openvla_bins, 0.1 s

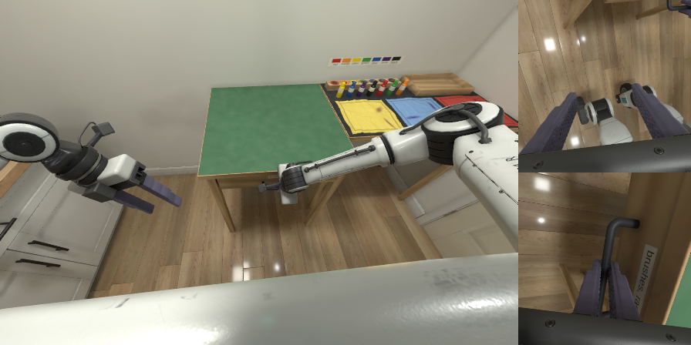R 87 65 708, -3 19 98, -8 -98 18, 12. L -255 85 456, 34 53 78, 94 -25 -23, 80. Base. Head -6 54. Camera 1321, 0 -58 -81

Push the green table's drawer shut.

128 127 129 128 128 128 16 128 128 128 128 128 128 159 128 128 128 128 128
